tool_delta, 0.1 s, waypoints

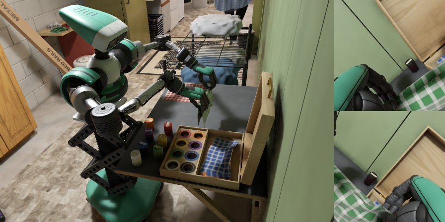R 108 639 989, 27 96 0, 96 -27 -11, 0, tips 16 41 123, 21 56 125, 4 56 125, -12 51 122, -27 53 109. L 169 640 1173, 23 96 -15, -85 27 44, 0, tips 16 -42 122, 20 -57 124, 4 -58 125, -13 -54 122, -28 -56 109. Base. Camera 837, -4 55 84, 100 8 0

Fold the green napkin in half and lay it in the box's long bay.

R499500500t500506498i500495498m500499500r500500500l500502500 L502500500499500500500t500497499i500503499m500502499r500500500l500500500 B500500500
